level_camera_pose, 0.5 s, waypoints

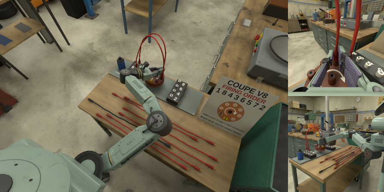R 102 705 611, 89 23 40, 41 -1 -91, 14. Base. Camera 851, -1 86 51, 100 1 0
R526676403589523540541499409014 B500500500

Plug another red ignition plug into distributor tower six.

R526676403589523540541500409029
